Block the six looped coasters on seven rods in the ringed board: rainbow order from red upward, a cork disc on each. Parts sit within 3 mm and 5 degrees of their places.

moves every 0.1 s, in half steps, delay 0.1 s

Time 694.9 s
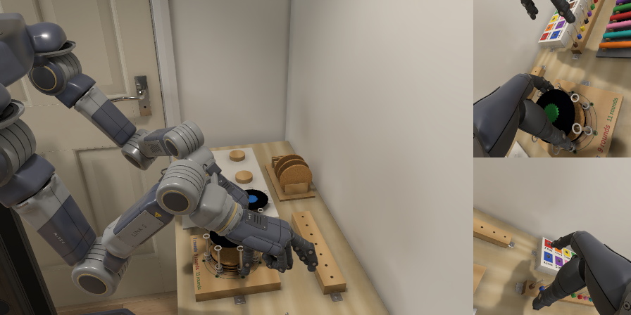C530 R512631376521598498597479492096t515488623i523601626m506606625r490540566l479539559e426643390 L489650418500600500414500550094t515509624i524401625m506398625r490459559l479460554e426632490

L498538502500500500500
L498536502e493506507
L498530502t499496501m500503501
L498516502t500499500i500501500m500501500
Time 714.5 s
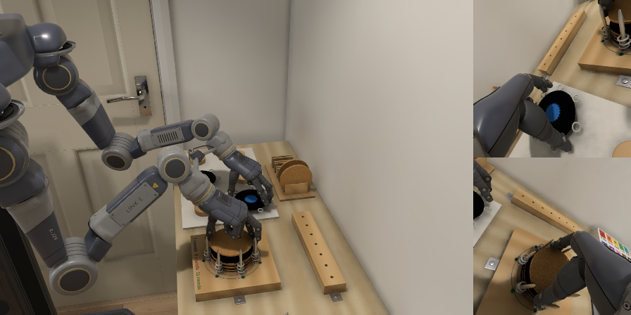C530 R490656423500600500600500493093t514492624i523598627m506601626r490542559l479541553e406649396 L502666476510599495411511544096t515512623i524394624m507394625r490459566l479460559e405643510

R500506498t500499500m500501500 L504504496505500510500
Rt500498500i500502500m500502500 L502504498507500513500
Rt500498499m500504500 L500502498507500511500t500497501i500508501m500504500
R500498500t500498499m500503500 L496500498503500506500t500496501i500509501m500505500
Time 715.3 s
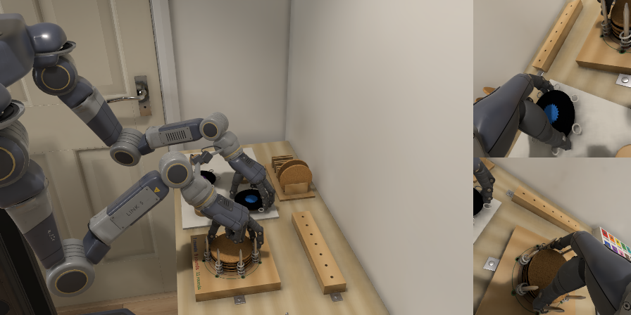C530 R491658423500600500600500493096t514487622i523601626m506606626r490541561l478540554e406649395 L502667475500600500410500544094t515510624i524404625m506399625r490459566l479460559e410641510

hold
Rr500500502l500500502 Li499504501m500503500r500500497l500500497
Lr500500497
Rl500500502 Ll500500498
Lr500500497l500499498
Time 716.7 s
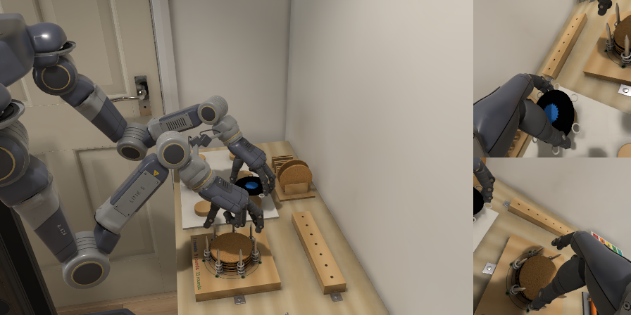C530 R491642422501600500600499493096t515487622i523605625m506606626r490540566l478539559e416646400 L502651475500600500410500544093t515508624i524402625m506398625r490459559l478459553e417636513

R523448444499500494500 L491436465
R531470418499500488500 L485448444500502500500
R536484407499500486500 L478468424500504500500
R536488405499502488500 L476484408500504500500
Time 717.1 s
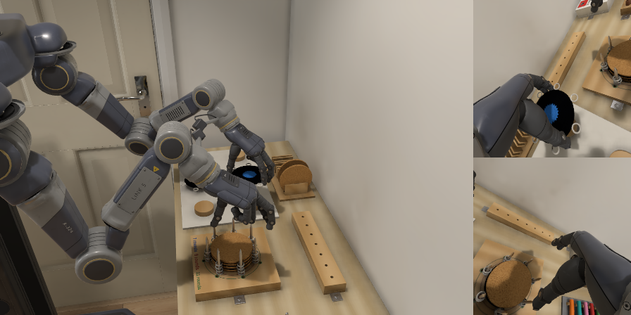C530 R498634406508600499599492493096t515487622i523605625m506606626r490540566l479539559e421645398 L500640463500600500411500545093t515508624i524402625m506398625r490459559l478459553e423633510

R538490405499502488500 L474496401500504500500
R538490407499500488500 L474498401
R536490411499500488500 L474500403500504500500
R531490418499500488500 L474500403
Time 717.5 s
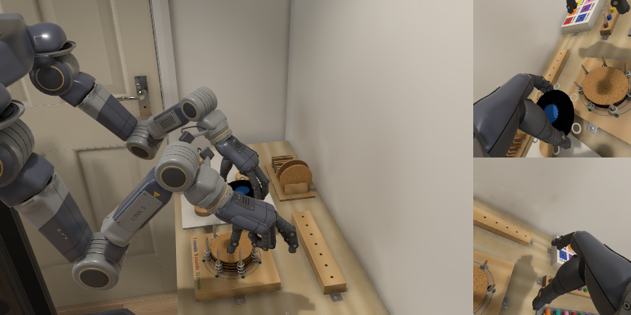C530 R507632385516599499598484493096t515487622i523605625m506606626r490540566l479539559e424644394 L494639442500600501412499547093t515508624i524402625m506398625r490459559l478459553e427631501

R523492438499500490500 L474498405500502500500e522482460
R516494459 L476500412498504500500e519482462
R506496482500502496500 L480506430
L484514448
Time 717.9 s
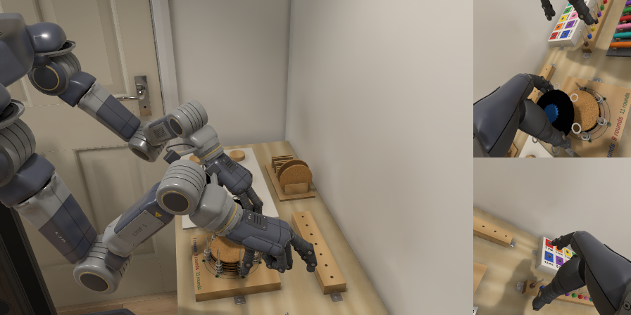C530 R512631375521598499597479492096t515487622i523605625m506606626r490540566l479539559e426643391 L490640422500600500413499549093t515508624i524402625m506398625r490459559l478459553e431628493

L489520469
R498498502 L493526485
R498498502 L496518498
hold
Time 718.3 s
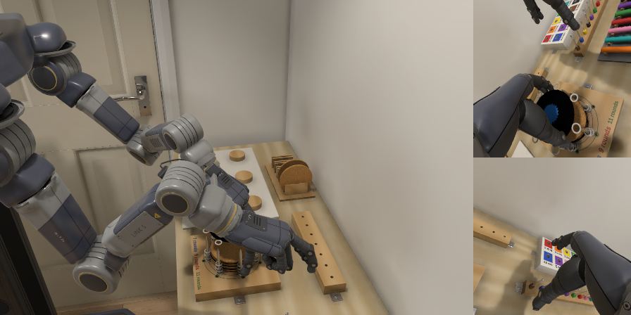C530 R512631375521598499597479492096t515487622i523605625m506606626r490540566l479539559e426643391 L489645418500600500413500549093t515508624i524402625m506398625r490459559l478459553e430629491

L498498502
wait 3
R498498504
L498498504
R498498504
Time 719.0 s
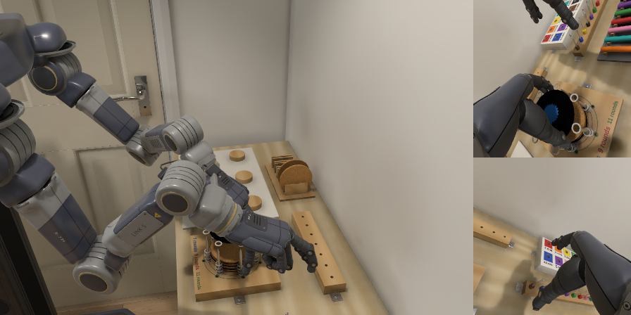C530 R512631376521598498597479492096t515487622i523605625m506606626r490540566l479539559e426643391 L489645418500600500413500549093t515508624i524402625m506398625r490459559l478459553e430629491

hold
hold
hold
L498508502502504500500
L496516502502506498500
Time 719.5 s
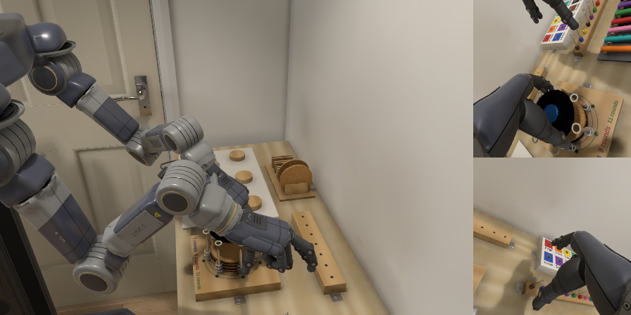C530 R512631376521598498597479492096t515487622i523605625m506606626r490540566l479539559e426643391 L489646418500600500414499550093t515508624i524402625m506398625r490459559l478459553e430629491

L496522502500504498500
L498524502
L498528502
L498530502
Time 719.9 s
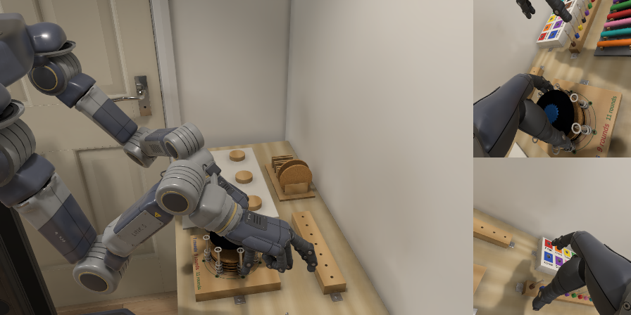C530 R512631376521598498597479492096t515487622i523605625m506606626r490540566l479539559e426643391 L488651418500600501415500552093t515508624i524402625m506398625r490459559l478459553e427632492

L500528502
L498524502t500495501i499503501
L498514502t500498500i500501500m500501500
L498506502t500501500i500499500m500499500
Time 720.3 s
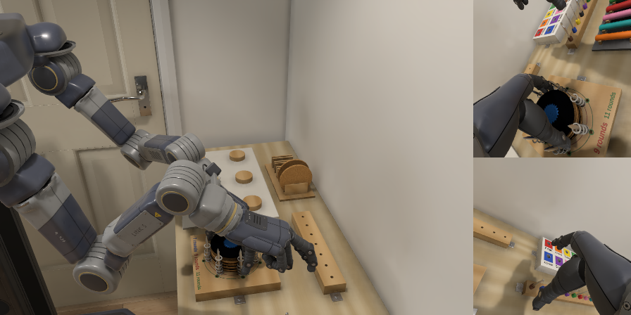C530 R512631376521598498597479492096t515487622i523605625m506606626r490540566l479539559e426643391 L489657418500600501414500552094t515509624i524402625m506398625r490459559l478459553e425633492

Lt500502500i500498500m500498500
Lt500503499i500496500m500496500
L500498500i500496500m500497500
L502498498i500494499r500500502l501501502
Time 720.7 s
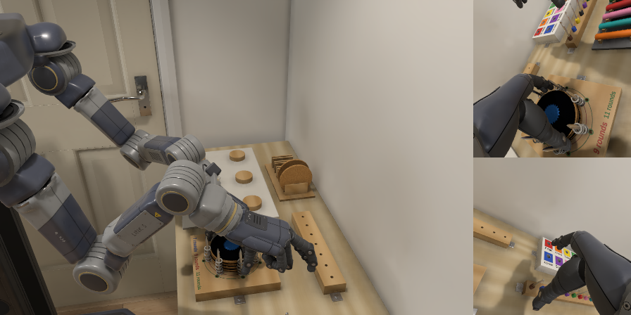C530 R512631376521598498597479492096t515487622i523605625m506606626r490540566l479539559e426643391 L489657418500600501414500552096t515512623i524397625m506394625r490459559l478459553e425633492

Ll501501504
hold
Lr500500502l500501504
Li500501500r500500502l500500502
